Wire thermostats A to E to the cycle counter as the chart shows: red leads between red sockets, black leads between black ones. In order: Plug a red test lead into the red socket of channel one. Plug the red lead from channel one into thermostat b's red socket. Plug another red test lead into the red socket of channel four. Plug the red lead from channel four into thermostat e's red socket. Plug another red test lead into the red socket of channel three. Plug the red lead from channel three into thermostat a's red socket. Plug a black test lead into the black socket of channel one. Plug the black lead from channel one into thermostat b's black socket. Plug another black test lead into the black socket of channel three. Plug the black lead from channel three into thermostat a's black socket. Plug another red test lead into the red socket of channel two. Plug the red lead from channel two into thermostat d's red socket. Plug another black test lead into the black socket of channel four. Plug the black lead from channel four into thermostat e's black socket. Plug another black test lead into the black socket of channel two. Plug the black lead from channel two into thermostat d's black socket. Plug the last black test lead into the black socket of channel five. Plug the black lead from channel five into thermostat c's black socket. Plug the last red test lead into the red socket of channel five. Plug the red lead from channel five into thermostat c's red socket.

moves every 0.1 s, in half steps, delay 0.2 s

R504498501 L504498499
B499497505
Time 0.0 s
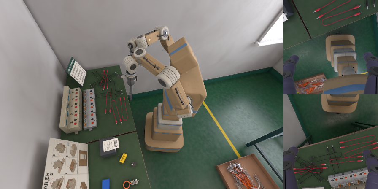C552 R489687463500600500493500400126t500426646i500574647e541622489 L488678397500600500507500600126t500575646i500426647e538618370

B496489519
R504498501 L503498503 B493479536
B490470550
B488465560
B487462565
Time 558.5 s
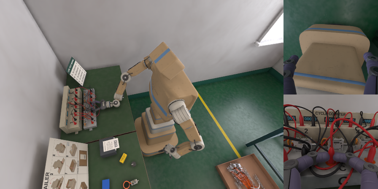C552 R389760414401502486486500599004t500490629i500511630e471715466 L570846343507596526406515469126t500575646i500426647e606739327

R521494501t500491502i500508501
R535488503t500492502i500504501
R546480509501500498500
R555466512501500492500t500501500e470438515
R559454513501502490500i500499500e470424520
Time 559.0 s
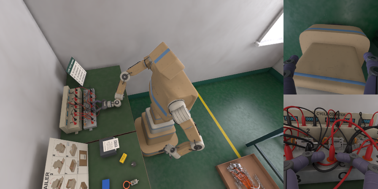C552 R393759414401502486486500599021t500481631i500518630e469712467 L570846343507596526406515469126t500575646i500426647e606739327

R539464509503502492500
R516484503
hold
hold
hold
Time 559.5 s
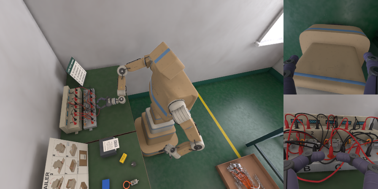C552 R403752415401509486486499599019t500482631i500517631e464700471 L570846343507596526406515469126t500575646i500426647e606739327

R519468506500500487500t500494500i500506500
R537440508502500475500t500485501i500518505
R540430507503500472500t500482509i500529516
R532432504504500470500t500471515i500532515
R523438501502498473500t500477513i500522509
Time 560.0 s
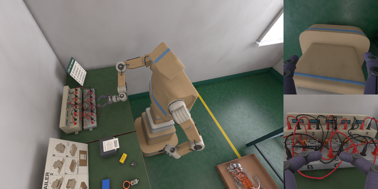C552 R408744416403521486486500599039t500472631i500527634e462696478 L570846343507596526406515469126t500575646i500426647e606739327

R516444501503498478500
R511454504504500482500
R506460506502500486500
R506470508502500488500t500499499
R503484509500502494500
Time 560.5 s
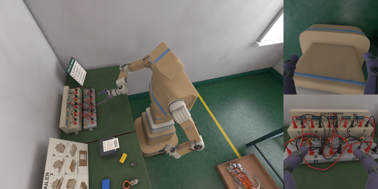C552 R414731416411543487485500599091t500446647i500554647e468714491 L570846343507596526406515469126t500575646i500426647e606739327

R500492506
hold
hold
hold
hold
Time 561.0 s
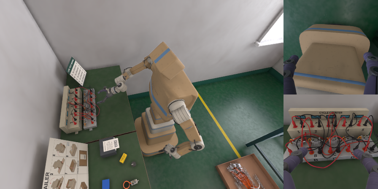C552 R414729417412547487486500599092t500445646i500554646e473723485 L570846343507596526406515469126t500575646i500426647e606739327

hold
hold
hold
hold
hold
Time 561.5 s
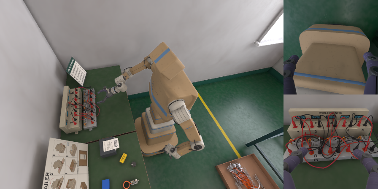C552 R414729417412546488486500599092t500445646i500554646e472723485 L570846343507596526406515469126t500575646i500426647e606739327

hold
hold
hold
hold
hold
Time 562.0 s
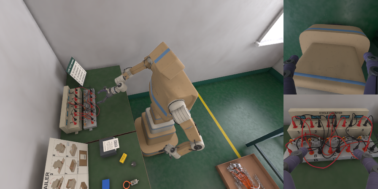C552 R414729417412546488486500599092t500445646i500554646e472723485 L570846343507596526406515469126t500575646i500426647e606739327

done
